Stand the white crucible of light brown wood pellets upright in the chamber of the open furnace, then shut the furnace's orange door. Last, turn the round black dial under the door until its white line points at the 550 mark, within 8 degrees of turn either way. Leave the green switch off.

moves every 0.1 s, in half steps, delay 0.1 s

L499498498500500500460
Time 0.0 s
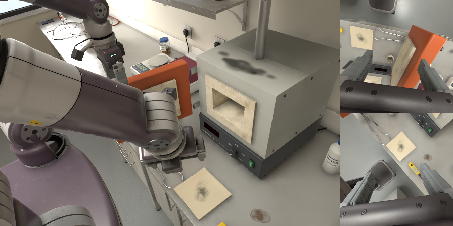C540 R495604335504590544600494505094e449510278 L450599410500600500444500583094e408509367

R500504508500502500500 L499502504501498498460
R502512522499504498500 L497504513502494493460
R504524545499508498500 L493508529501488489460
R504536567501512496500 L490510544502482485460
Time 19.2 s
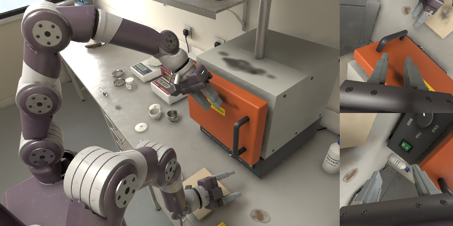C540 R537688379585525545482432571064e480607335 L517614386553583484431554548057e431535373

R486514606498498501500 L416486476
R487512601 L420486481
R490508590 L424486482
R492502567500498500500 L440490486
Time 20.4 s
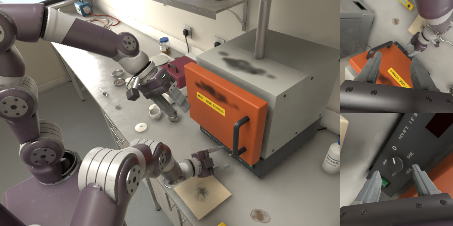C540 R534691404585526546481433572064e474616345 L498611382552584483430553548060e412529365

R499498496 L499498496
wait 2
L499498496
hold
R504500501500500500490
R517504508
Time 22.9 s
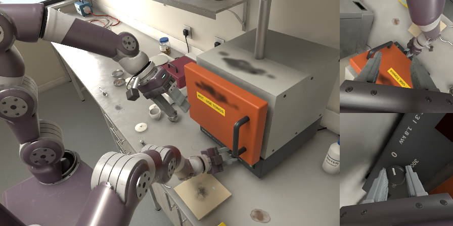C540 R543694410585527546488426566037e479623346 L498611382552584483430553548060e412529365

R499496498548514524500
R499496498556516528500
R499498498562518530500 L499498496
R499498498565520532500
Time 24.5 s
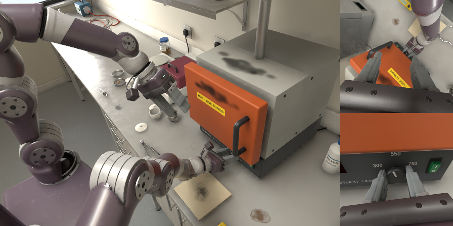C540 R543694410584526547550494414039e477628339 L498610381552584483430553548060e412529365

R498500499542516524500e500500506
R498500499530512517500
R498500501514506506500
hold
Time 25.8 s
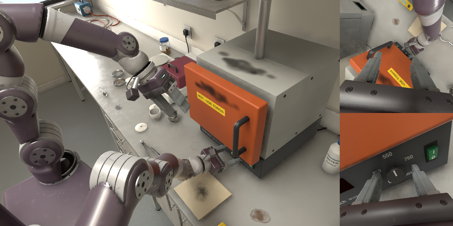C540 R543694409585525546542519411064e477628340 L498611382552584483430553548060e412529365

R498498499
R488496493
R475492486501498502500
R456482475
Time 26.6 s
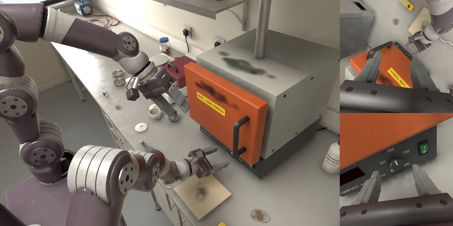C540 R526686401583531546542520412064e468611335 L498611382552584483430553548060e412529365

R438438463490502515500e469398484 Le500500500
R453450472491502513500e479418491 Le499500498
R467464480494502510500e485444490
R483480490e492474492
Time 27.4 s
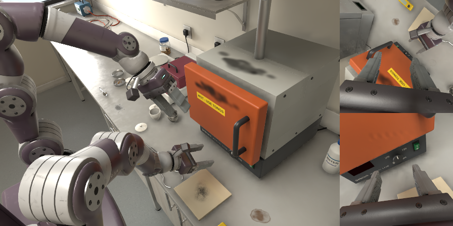C540 R515674395580542543539519410064e463593332 L498611382552584483430553548060e413529366

hold
hold
hold
hold
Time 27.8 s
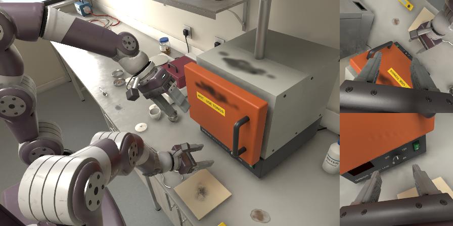C540 R515674394580542543539519410064e463593332 L498611381552584483430553548060e413529366

hold
hold
hold
hold
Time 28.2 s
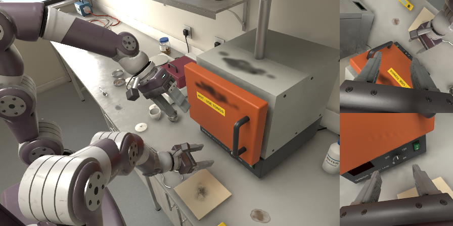C540 R515674394580542543539519410064e463593332 L498611382552584483430553548060e413529366

done
